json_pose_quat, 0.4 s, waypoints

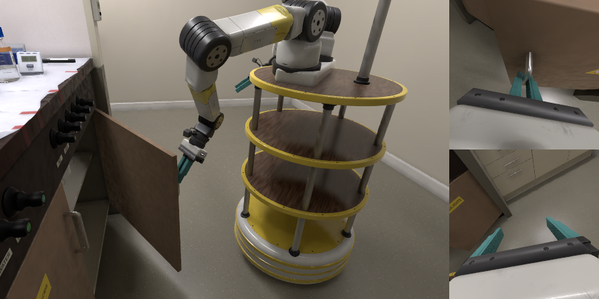R 525 -309 707, 68 41 -61, 47 -88 -8, 110. L 374 467 543, 22 54 -81, 93 -37 0, 12. Camera -164 1113 1102, 42 -78 -46, -87 -49 5
{"right": {"position": [0.525, -0.309, 0.707], "rotation": [0.139, -0.874, -0.200, -0.420], "gripper": 0.110}, "left": {"position": [0.374, 0.467, 0.543], "rotation": [0.170, -0.789, -0.534, -0.253], "gripper": 0.012}}

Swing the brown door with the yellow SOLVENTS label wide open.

{"right": {"position": [0.487, -0.398, 0.715], "rotation": [0.081, -0.919, -0.154, -0.354]}, "left": {"position": [0.363, 0.369, 0.541], "rotation": [0.174, -0.777, -0.553, -0.245], "gripper": 0.000}}
